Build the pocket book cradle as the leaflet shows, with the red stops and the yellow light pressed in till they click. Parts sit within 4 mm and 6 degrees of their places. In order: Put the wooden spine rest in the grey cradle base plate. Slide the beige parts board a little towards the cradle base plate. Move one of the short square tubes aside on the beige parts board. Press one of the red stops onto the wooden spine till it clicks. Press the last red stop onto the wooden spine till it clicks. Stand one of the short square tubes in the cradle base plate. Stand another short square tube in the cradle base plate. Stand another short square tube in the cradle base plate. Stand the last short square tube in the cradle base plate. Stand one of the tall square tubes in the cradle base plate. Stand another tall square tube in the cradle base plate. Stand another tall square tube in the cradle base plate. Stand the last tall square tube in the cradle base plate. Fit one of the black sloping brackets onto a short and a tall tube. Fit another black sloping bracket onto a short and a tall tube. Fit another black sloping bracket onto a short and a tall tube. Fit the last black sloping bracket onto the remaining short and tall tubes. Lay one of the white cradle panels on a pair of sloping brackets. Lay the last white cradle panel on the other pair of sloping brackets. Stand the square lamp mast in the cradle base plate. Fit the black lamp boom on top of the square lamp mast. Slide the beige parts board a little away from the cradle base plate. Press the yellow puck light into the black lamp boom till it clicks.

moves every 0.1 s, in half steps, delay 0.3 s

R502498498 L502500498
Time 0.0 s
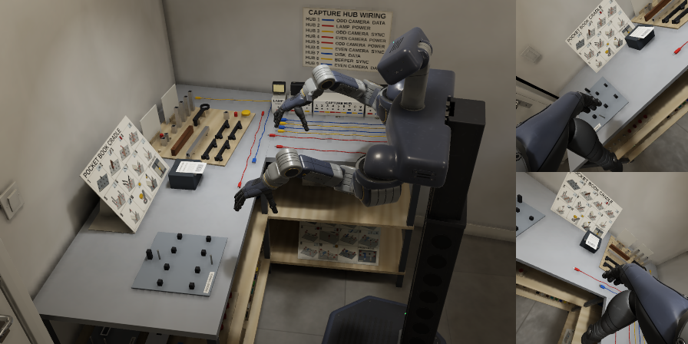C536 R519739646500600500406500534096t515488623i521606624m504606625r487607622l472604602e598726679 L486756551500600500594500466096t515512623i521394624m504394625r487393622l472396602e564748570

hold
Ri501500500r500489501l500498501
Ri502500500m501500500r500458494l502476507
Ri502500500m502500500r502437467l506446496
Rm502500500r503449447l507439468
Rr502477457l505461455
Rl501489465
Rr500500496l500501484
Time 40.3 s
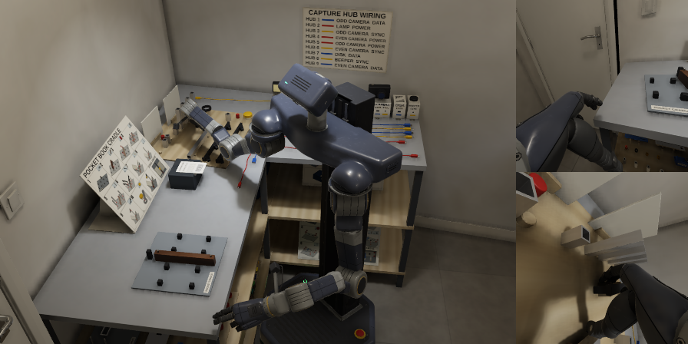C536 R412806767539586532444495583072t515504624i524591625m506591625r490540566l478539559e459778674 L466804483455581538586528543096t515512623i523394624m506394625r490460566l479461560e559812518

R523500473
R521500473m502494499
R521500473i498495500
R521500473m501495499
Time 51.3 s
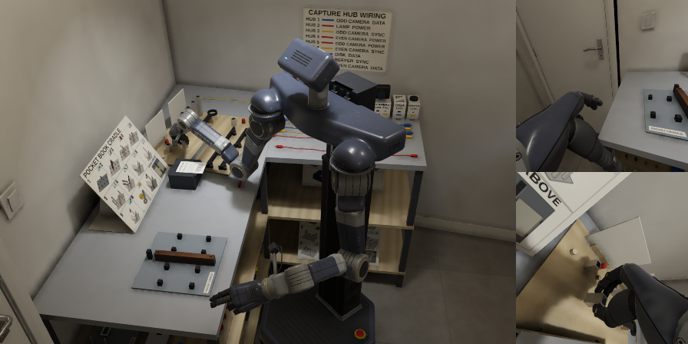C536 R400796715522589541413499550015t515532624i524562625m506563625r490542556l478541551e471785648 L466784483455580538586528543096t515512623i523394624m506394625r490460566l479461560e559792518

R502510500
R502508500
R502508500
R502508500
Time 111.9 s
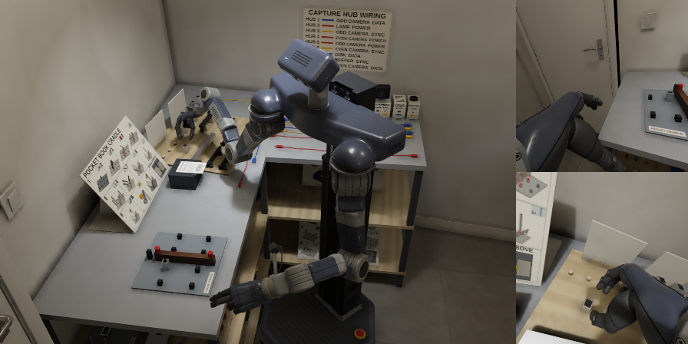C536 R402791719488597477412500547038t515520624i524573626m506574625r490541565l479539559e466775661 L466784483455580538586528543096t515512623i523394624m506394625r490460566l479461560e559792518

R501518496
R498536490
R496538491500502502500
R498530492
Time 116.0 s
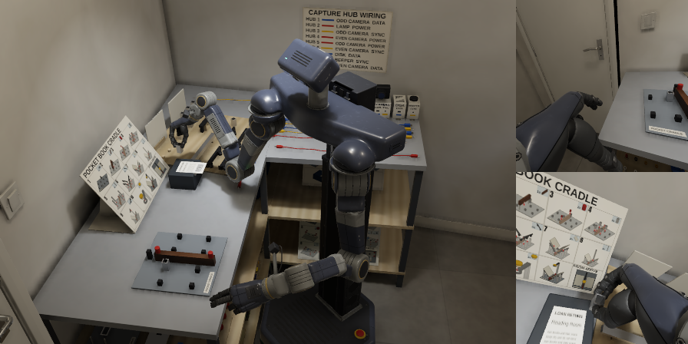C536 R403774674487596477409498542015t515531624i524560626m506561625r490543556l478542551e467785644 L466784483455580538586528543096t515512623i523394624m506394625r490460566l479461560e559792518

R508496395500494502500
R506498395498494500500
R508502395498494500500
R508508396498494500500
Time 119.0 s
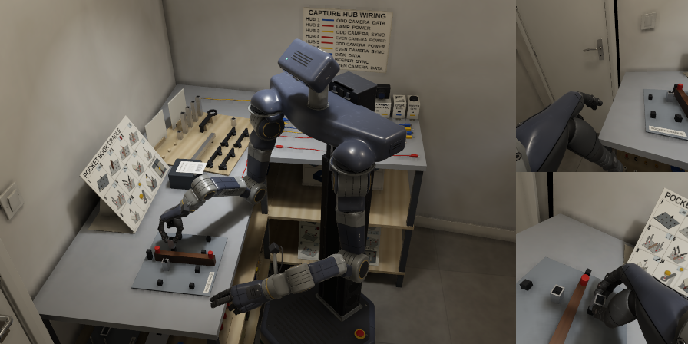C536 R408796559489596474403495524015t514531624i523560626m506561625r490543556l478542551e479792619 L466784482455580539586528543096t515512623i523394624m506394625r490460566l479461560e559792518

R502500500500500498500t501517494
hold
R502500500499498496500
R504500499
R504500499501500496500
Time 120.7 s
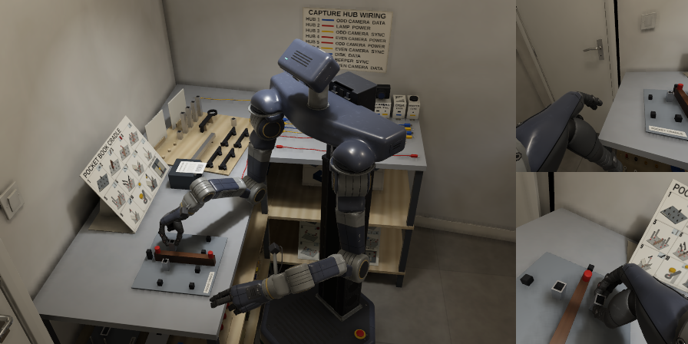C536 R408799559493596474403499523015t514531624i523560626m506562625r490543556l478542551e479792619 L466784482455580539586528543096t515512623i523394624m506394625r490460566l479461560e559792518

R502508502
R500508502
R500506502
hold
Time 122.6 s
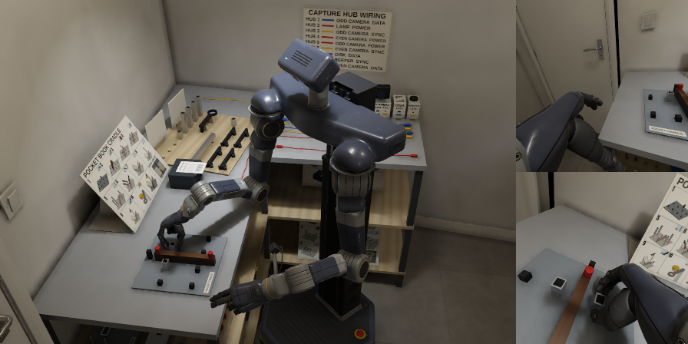C536 R408803559493596474403499523031t515524624i524570626m507569625r490541561l478540555e481792620 L466784482455580538586528543096t515512623i523394624m506394625r490460566l479461560e559792518

R502448502r500500502l500500502
R500468502r500500502
Rl500500501
Rr500499501
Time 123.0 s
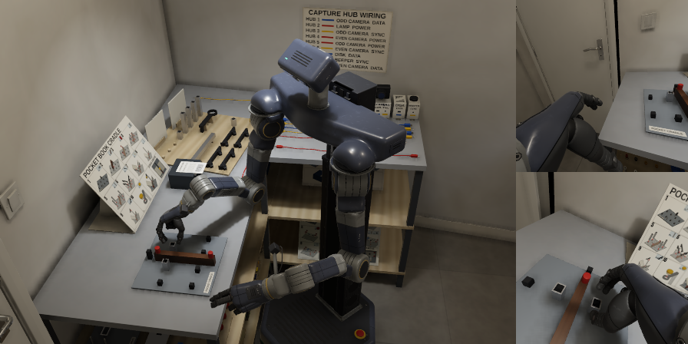C536 R409795559493596474403499523038t515521624i524573626m507573625r490541564l479540558e477791618 L466784482455580539586528543096t515512623i523394624m506394625r490460566l479461560e559792518

Rl501499501
R502498502
R502488502e494488503 L502490502e500490498
R500474500e494472503 L502474502e500474498
R500460502e496460501 L500458502e500460498
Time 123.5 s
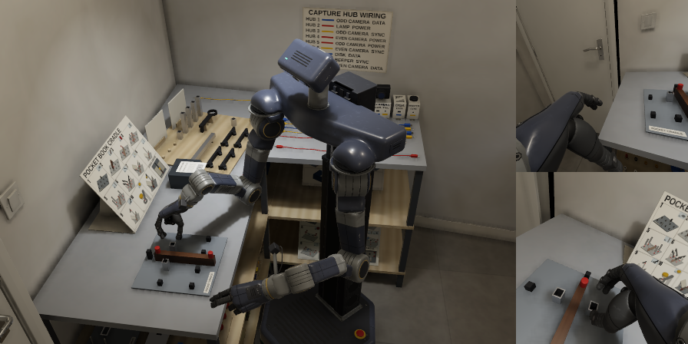C536 R409791559493596474403499524038t515521624i524573626m507573625r490540566l479539559e474790617 L466784482455580539586528543096t515512623i523394624m506394625r490460566l479461560e559792518

R502448502e493454497 L500448502e499456494
R502444502e491454496 L502446502e498456490
R500454502e495458497 L502454502e499458496
R500460502e500460500 L500460502e500460498
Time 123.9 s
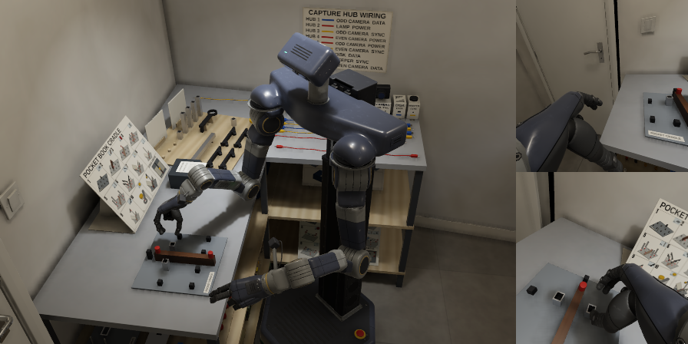C536 R409784559493596474403499524038t515521624i524573626m507573625r490540566l479539560e473785617 L466777483455580539586528543096t515512623i523394624m506394625r490460566l479461560e559787518

R500462502e500460500 L500462502e500460500
R502466502e502460502 L502466502e501460504
R502478502e507468503 L502478502e502468508
hold
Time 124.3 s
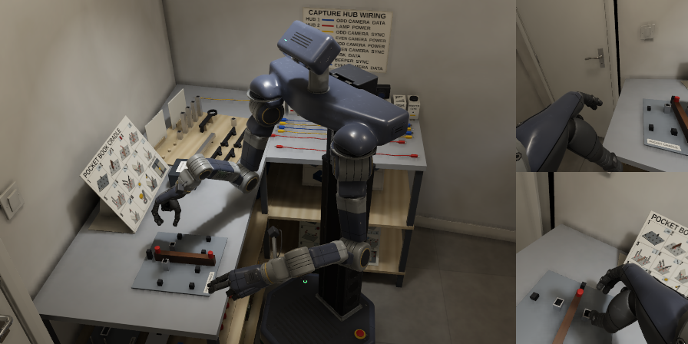C536 R409774559493596474403499524038t515521624i524573626m507573625r490540566l479539560e472776617 L466767483455580539586528543096t515512623i523394624m506394625r490460566l479461560e559778517

R500500502
hold
hold
hold
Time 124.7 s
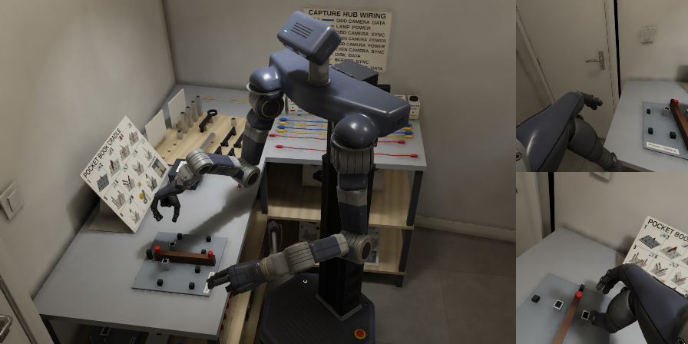C536 R409771559493596474403499524038t515521624i524573626m507573625r490540566l479539560e473770617 L466764483455580539586528543096t515512623i523394624m506394625r490460566l479461560e559771518

R499500535502500500500 L502498502
R493504571506502499500
R490506594508502498500
R489508602508502498500
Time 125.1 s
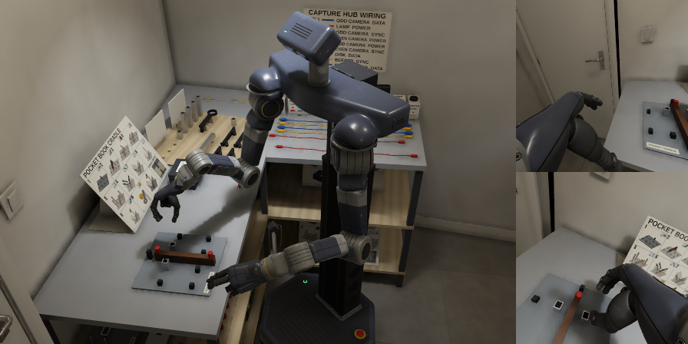C536 R408771559493596474403499523038t515521624i524573626m507573625r490540566l479539560e473770617 L466764482455580539586528543096t515512623i523394624m506394625r490460566l479461560e559772518

R490508604507502497500
R488508604509502496500
R488508604510502498500
R490508604510502498500
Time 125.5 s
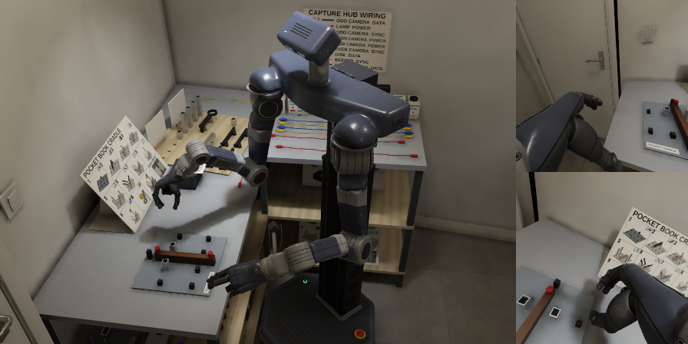C536 R406773580494598480403499525038t515521624i524573626m507573625r490540566l479539560e481772622 L466764483455580539586528543096t515512623i523394624m506394625r490460566l479461560e559772518

R490508604508502498500
R488508604508502498500
R488508604510502498500
R490508604510502498500
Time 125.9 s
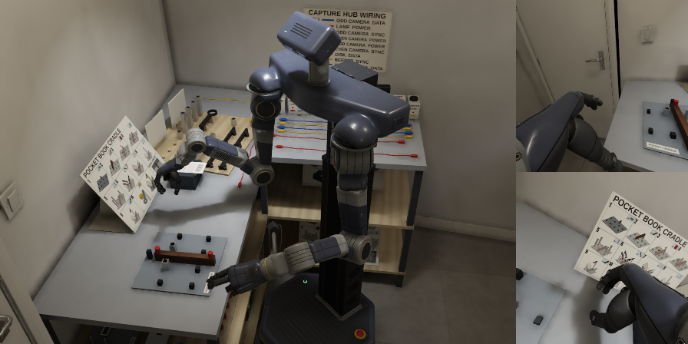C536 R404775603496599486403500526038t515521624i524573626m507573625r490540566l479539560e488773624 L466764482455580539586528543096t515512623i523394624m506394625r490460566l479461560e559772518

R490508604508502498500
R487508602508502498500
R487508602510502498500
R490508604510502498500
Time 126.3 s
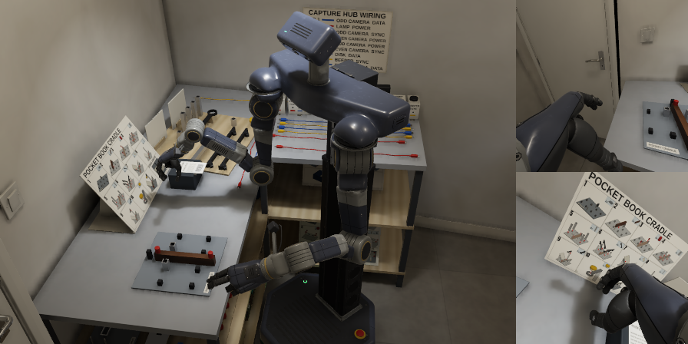C536 R402777626498600492404500527038t515521624i524573626m507573625r490540566l479539560e489773625 L466764483455580539586528543096t515512623i523394624m506394625r490460566l479461560e559772518

R490508604510502498500
R490508604510502498500e473494528
R490508604508502498500e474492532
R490506604508502498500
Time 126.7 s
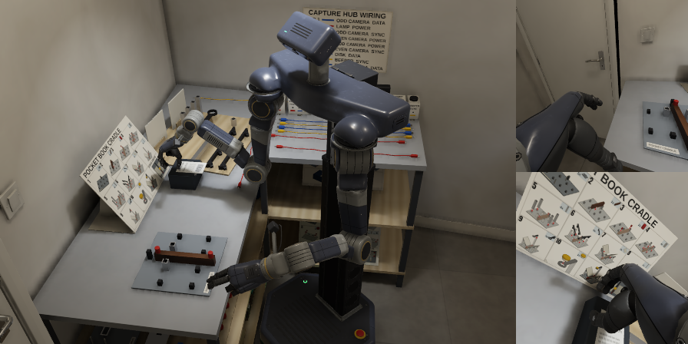C536 R399779646499600498404500528038t515521624i524573626m507573625r490540566l479539560e485773627 L466764483455580538586528543096t515512623i523394624m506394625r490460566l479461560e559772518

R489506602510502498500
R489508602510502498500
R489508602510502498500
R490508604510502498500
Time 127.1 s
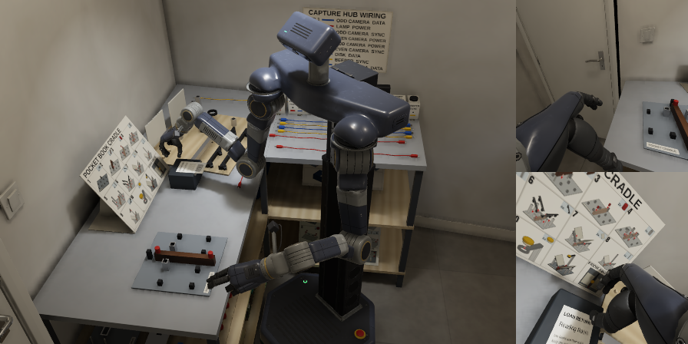C536 R396781671502600505404500529038t515521624i524573626m507573625r490540566l479539560e479771633 L466764483455580538586528543096t515512623i523394624m506394625r490460566l479461560e559772518

R489506602508502498500
R489506602508502498500
R489508602510502498500
R489508602510502500500
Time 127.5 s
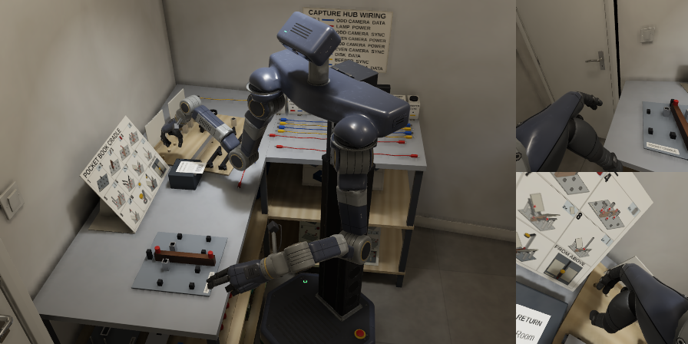C536 R394783694504599511405501530038t515521624i524573626m507573625r490540566l479539560e472767641 L466764483455580538586528543096t515512623i523394624m506394625r490460566l479461560e559772518

R489506602510502500500
R489506602510502498500
R489506602510502498500
R490508598510502500500
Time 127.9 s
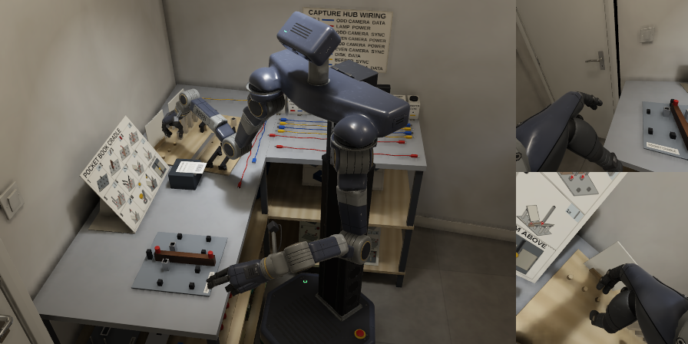C536 R391785717506598517405501532038t515521624i524573626m507573625r490540566l479539560e466761651 L466764483455580538586528543096t515512623i523394624m506394625r490460566l479461560e559772518

R496518574508502500500
R499526549
R501518524
hold
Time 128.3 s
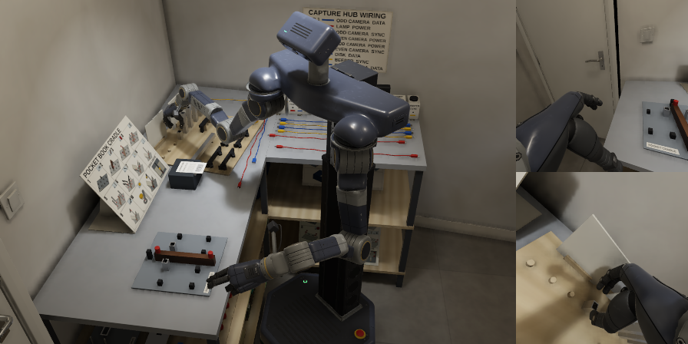C536 R389787737508597522406500533038t515521624i524573626m507573625r490540566l479539560e460750662 L466764483455580538586528543096t515512623i523394624m506394625r490460566l479461560e559772518

R502498498502500500500
hold
hold
hold
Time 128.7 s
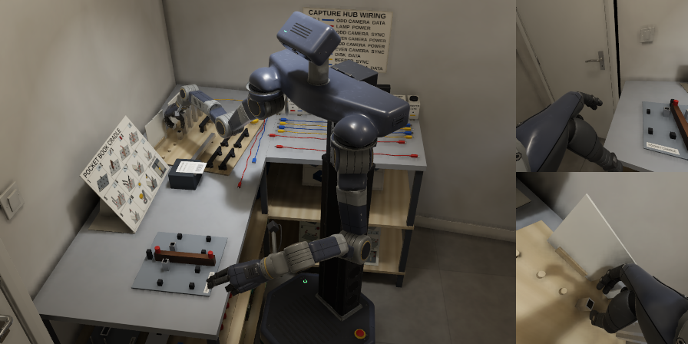C536 R389791744508597524406500533038t515521624i524573626m507573625r490540566l479539560e459746666 L466764483455580538586528543096t515512623i523394624m506394625r490460566l479461560e559772518

hold
R504498497
hold
hold
hold
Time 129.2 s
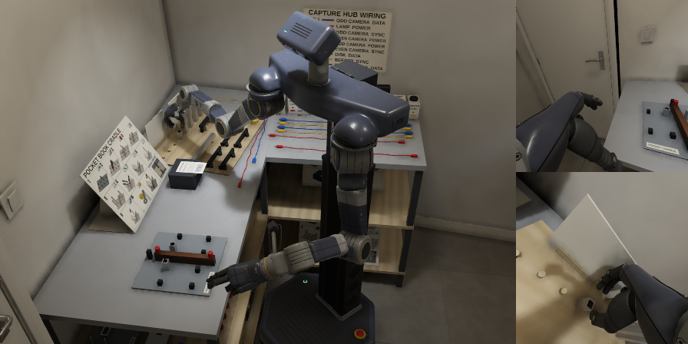C536 R389791743509597524406500533038t515521624i524573626m507573625r490540566l479539560e459747666 L466764483455580538586528543096t515512623i523394624m506394625r490460566l479461560e559772518

R503518506
R506538509
R506540511
R504530509
R505524507
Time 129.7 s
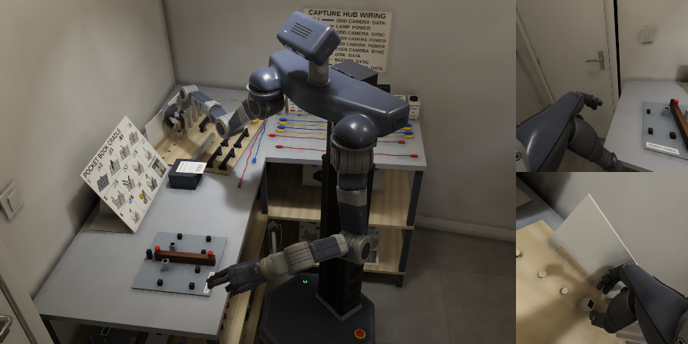C536 R389792744509597524406500533038t515521624i524573626m507573625r490540566l479539560e459747666 L466764483455580538586528543096t515512623i523394624m506394625r490460566l479461560e559772518

R505520505
R505510503
hold
hold
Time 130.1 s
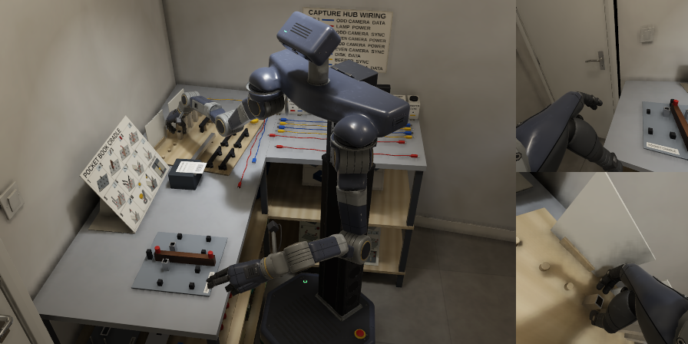C536 R390800746509597524406500533038t515521624i524573626m507573625r490540566l479539560e459745667 L466764483455580538586528543096t515512623i523394624m506394625r490460566l479461560e559772518

Rt500504500i500495500m500496500
Rt500512500i500487500m500488500
Ri500487500m500488500
Rt500511500i500493500m500489500
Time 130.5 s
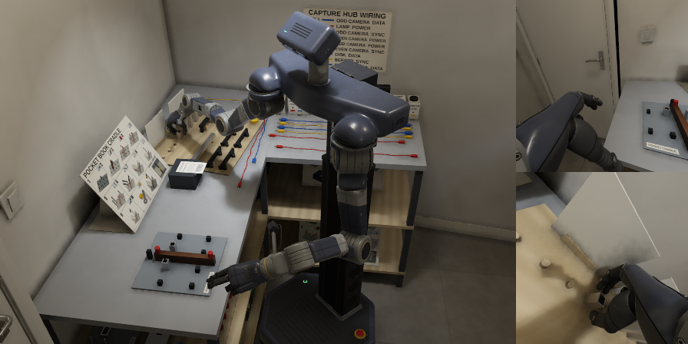C536 R390802746509597524406500533038t515521624i524573626m507573625r490540566l479539560e459745668 L466764483455580538586528543096t515512623i523394624m506394625r490460566l479461560e559772518

Rt499500500i500497499m500498500
Rt500504498i499495498m499498498r500500499l500500499
Rt501511496i499492498m499495497r500500497l500500498
Rt502517494i499491497m499493496l501500497
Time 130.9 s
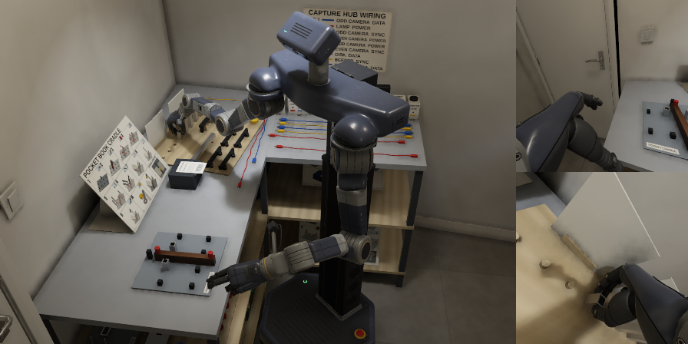C536 R390802746509597524406500533017t515530625i524562626m507562626r490540566l479539560e459745668 L466764483455580538586528543096t515512623i523394624m506394625r490460566l479461560e559772518

Rt502516495m500493497r500500497
R502486500t502516495i498491497m500492497r500500497l501501497
R502474500r500500497
R502464500r500500497l500500498
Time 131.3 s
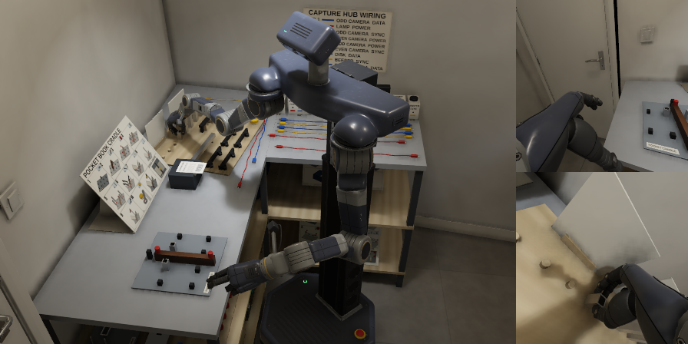C536 R390802746509597524406500533015t515531624i524561626m506562625r490540563l479539557e459745668 L466764483455580538586528543096t515512623i523394624m506394625r490460566l479461560e559772518

R504462499r500500497l500500498
R502474500
R502490500r500501498l500501498
hold
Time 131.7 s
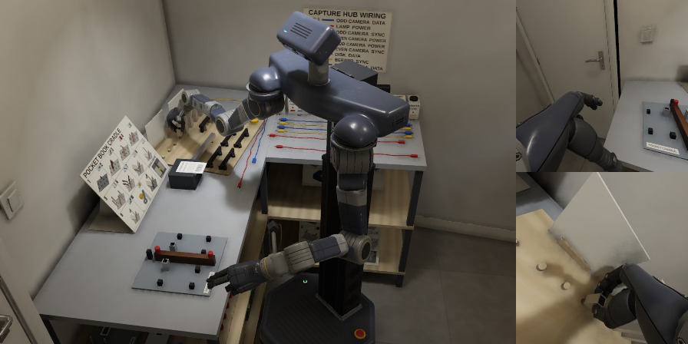C536 R390796746509597524406500533015t515531624i524561625m506561625r491540560l479539555e459745668 L466764483455580538586528543096t515512623i523394624m506394625r490460566l479461560e559772518

hold
R510488466501500504500r499501499l500501499
R517480431501500506500
R525476408502498508500e544574434
R525470399502498508500r500501499l500501499e548566434
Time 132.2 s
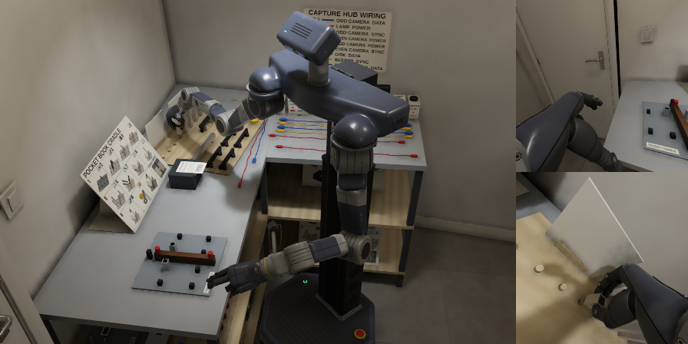C536 R390795746509597524406500533015t515531624i524561625m506561625r491541558l479540552e459745668 L466764483455580538586528543096t515512623i523394624m506394625r490460566l479461560e559772518

R525472395502498508500
R525472397502498508500
R525472397500498508500
R525472395500498508500
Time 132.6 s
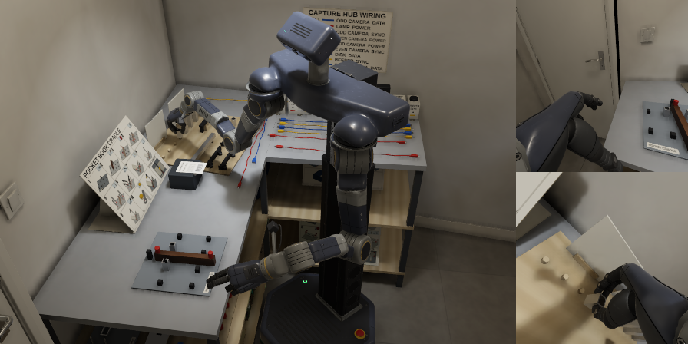C536 R394790728503597526406494532015t515531624i524561625m506561625r490542557l478541552e468760654 L466764483455580538586528543096t515512623i523394624m506394625r490460566l479461560e559772518

R525472395501498506500
R525472397501498506500
R525474397500498508500
R525476395500496508500
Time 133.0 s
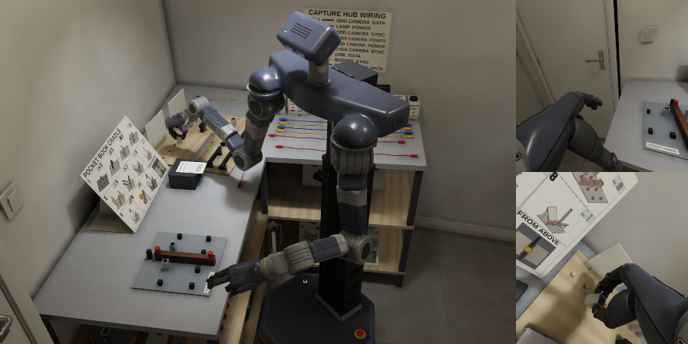C536 R398784706496596527406488531015t515531624i524561625m506561625r490542556l478542551e477769640 L466764483455581538586528543096t515512623i523394624m506394625r490460566l479461560e559772518

R525476395501496506500
R525478395501498504500
R525482395499498504500
R525486395499498504500
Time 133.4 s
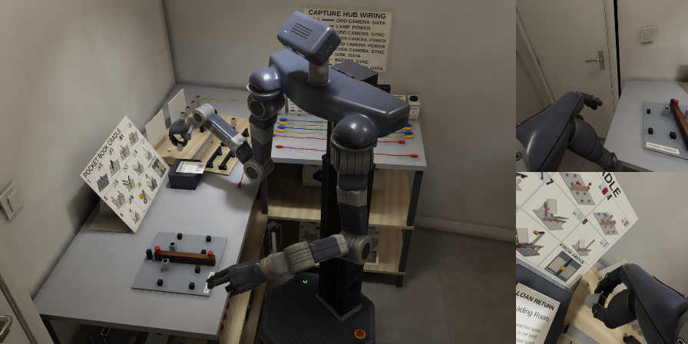C536 R402778683490595528406482529015t515531624i524561625m506561625r490542556l478542551e488773628 L466764483455580538586528543096t515512623i523394624m506394625r490460566l479461560e559772518

R525488395500498502500
R525490395
R523494398500498500500
R523496398
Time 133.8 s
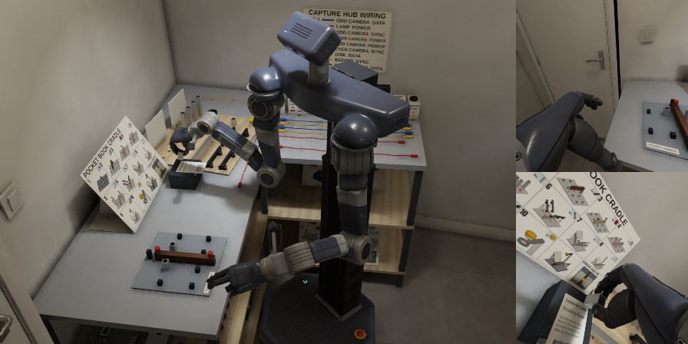C536 R407774660486595529406478527015t515531624i524561625m506561625r490542556l478542551e500774621 L466764483455580538586528543096t515512623i523394624m506394625r490460566l479461560e559772518

R523498396498498498500
R523500396498496498500
R523504396499496496500
R523508396499498494500
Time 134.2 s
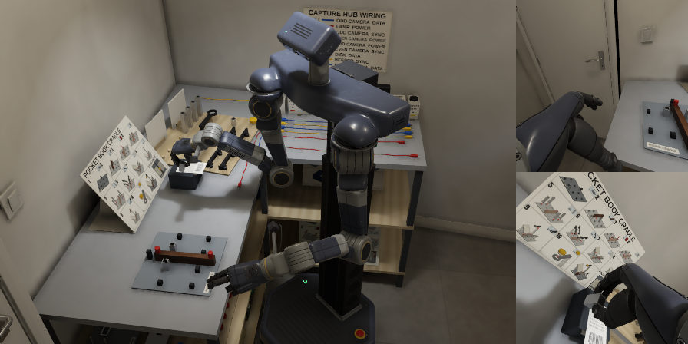C536 R412773637486595529406478526015t515531624i524561625m506561625r490542556l478542551e508773620 L466764482455580538586528543096t515512623i523394624m506394625r490460566l479461560e559772518

R523510398499498494500
R523512398499498494500
R521514398497498493500
R521518398496498491500e411496495
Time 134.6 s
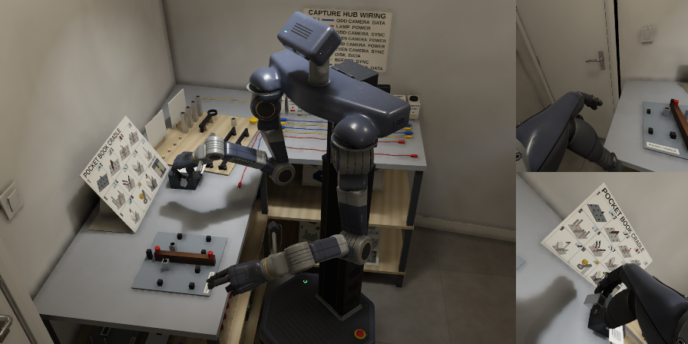C536 R416773614487595528405479524015t515531624i524561625m506561625r490542556l478542551e505773624 L466764482455580538586528543096t515512623i523394624m506394625r490460566l479461560e559772518

R521520398498498490500
R522520402498498490500
R522518402496498491500
R519518407496498491500e458486441
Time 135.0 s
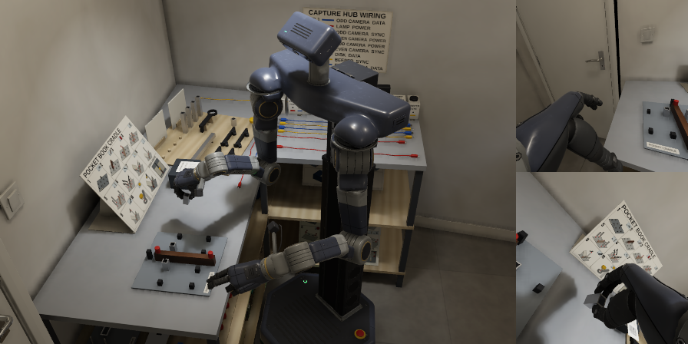C536 R421777591491596527404484523015t515531624i524561625m506561625r490542556l478542551e490774625 L466764482455580538586528543096t515512623i523394624m506394625r490460566l479461560e559772518

R518518405498498490500e486488425
R523520400498496490500e495486422
R523520398496496491500e488480427
R523522400496498491500
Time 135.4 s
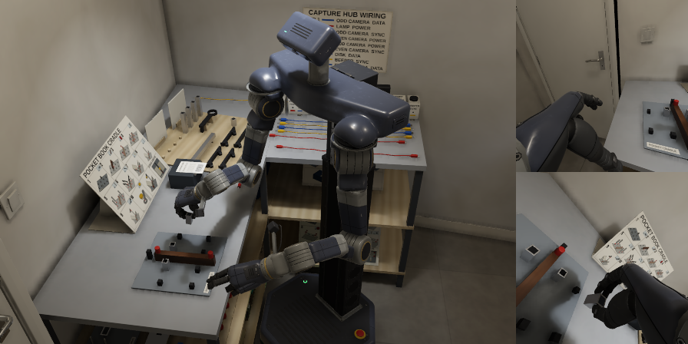C536 R425781570497597526403490523015t515531624i524561625m506561625r490542556l478542551e475771616 L466764482455580538586528543096t515512623i523394624m506394625r490460566l479461560e559772518

R520522404496498491500
R519522411497496493500
R513532438497498494500
R507542472
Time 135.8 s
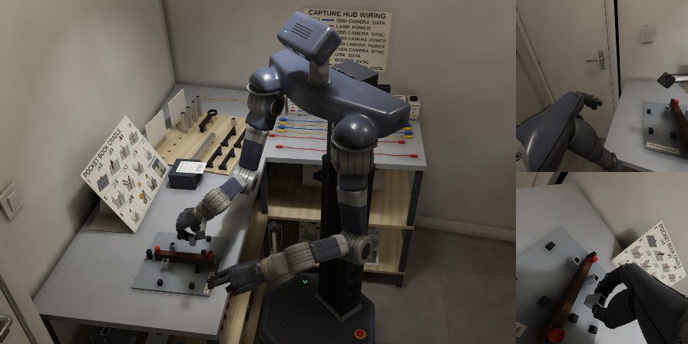C536 R429786547503597525402498521015t515531624i524561625m506561625r490542556l478542551e472766599 L466764482455580538586528543096t515512623i523394624m506394625r490460566l479461560e559772518

R503534495
hold
Rt501516495m499493498r500501499
hold
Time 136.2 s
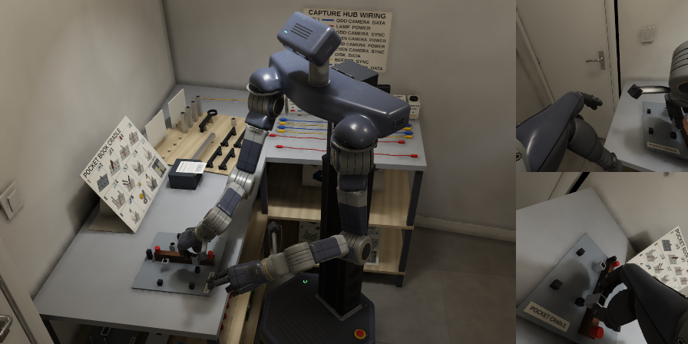C536 R432793533507597524402502520015t515531624i524561625m506561625r490542556l478542551e471762590 L466764482455580539586528543096t515512623i523394624m506394625r490460566l479461560e559772518

hold
hold
hold
R499498504
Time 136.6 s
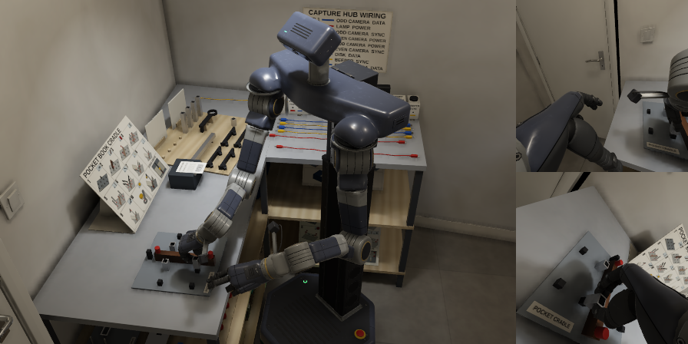C536 R432795533507597524402502520015t515531624i524561625m506561625r490543556l478542551e472762591 L466764482455580539586528543096t515512623i523394624m506394625r490460566l479461560e559772518

hold
hold
hold
R500500502
R500502502502498500500
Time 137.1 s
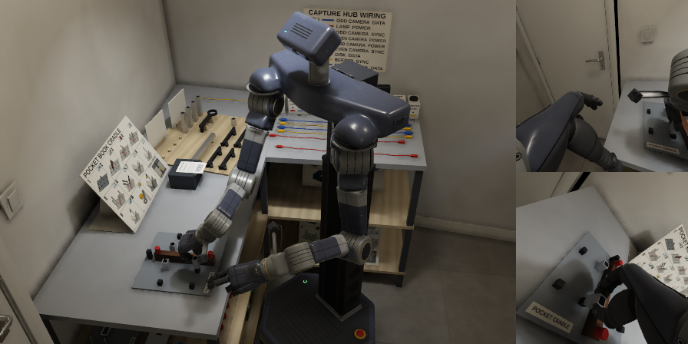C536 R432795533507597524402502520015t515531624i523561625m506561625r490543556l478542551e472762591 L466764482455580539586528543096t515512623i523394624m506394625r490460566l479461560e559772518

R501504504
R500504502502498502500
R500504502
R500506502
R501508504
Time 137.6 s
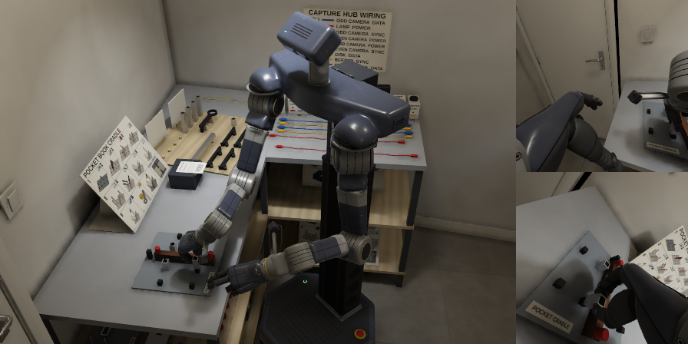C536 R432796534507597525402502519015t515531624i523561625m506561625r490543556l478542551e472762591 L466764482455580539586528543096t515512623i523394624m506394625r490460566l479461560e559772518

R501508504
R500508502
R500510502
R500510502
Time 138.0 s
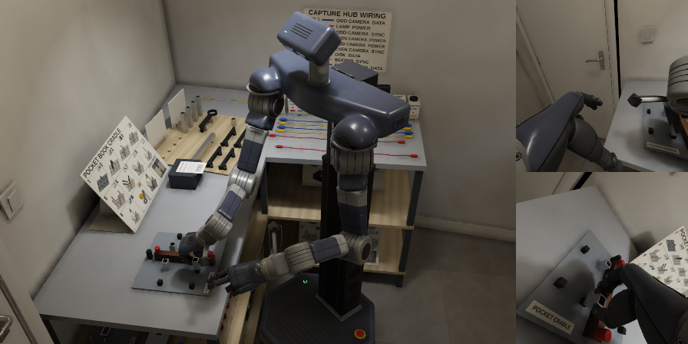C536 R432798534506597525402501518015t515531624i523561625m506561625r490543556l478542551e472763591 L466764482455580539586528543096t515512623i523394624m506394625r490460566l479461560e559772518

R500508502
R500508502
R500510502
R500510502
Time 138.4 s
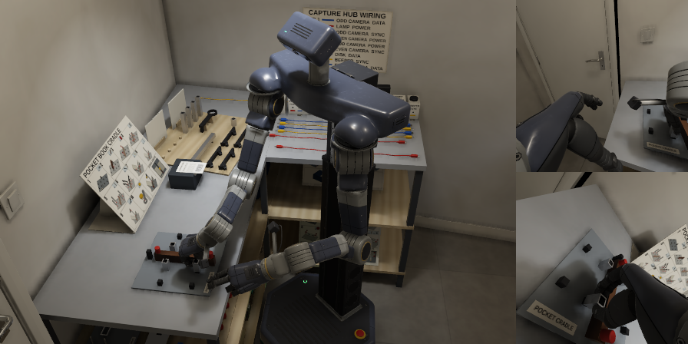C536 R432800534506597525402501518015t515531624i523561625m506561625r490543556l478542551e472763592 L466764482455580539586528543096t515512623i523394624m506394625r490460566l479461560e559772518

R500508502
R501506504
R501504504
hold
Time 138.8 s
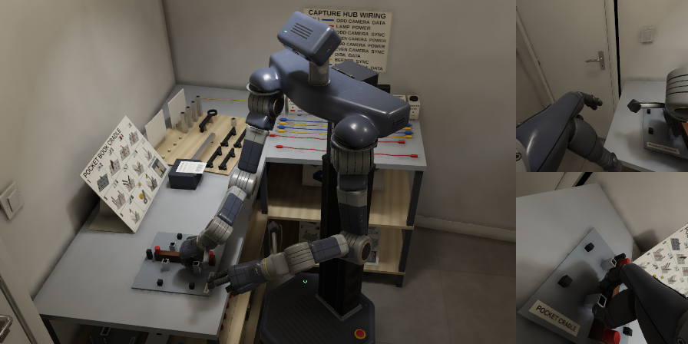C536 R432802534506597525402501518015t515531624i523561625m506561625r490543556l478542551e473763592 L466764482455580539586528543096t515512623i523394624m506394625r490460566l479461560e559772518

hold
R500500502
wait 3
R500498502
hold
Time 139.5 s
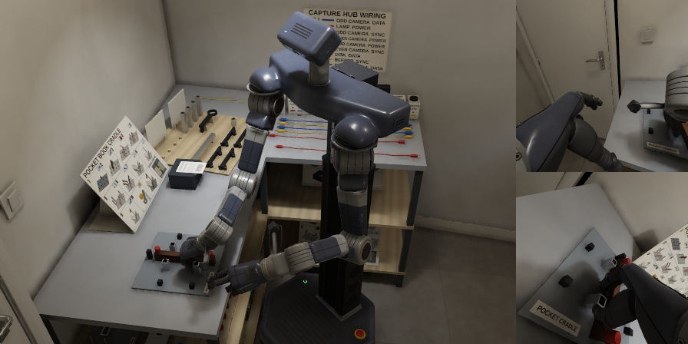C536 R432802533506597525402501518015t515531624i523561625m506561625r490543556l478542551e473763592 L466764482455580539586528543096t515512623i523394624m506394625r490460566l479461560e559772518

Rt501516495m500492496
hold
Rt501513496i499493498m500494497
Rt500505499i500497499m500498499
Rt500499500i500501500m500501500
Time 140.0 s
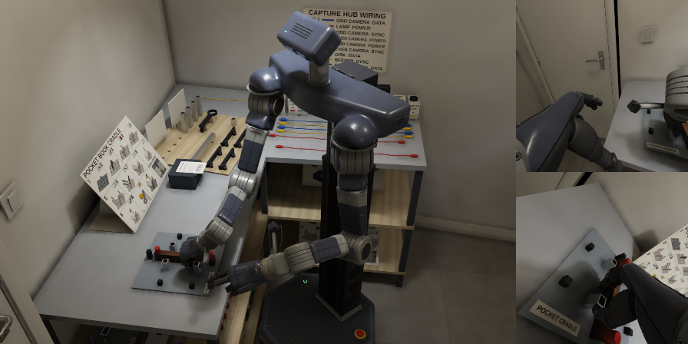C536 R432802533506597525402501518015t515531624i523561625m506561625r490543556l478542551e473763592 L466764482455580539586528543096t515512623i523394624m506394625r490460566l479461560e559772518

R500500502t500498500i500502500m500502500
Rt500497500i500503500m500503500
Rt500496500i500504500m500504500
Rt500495500i500507500m500507500r500499502l500499501
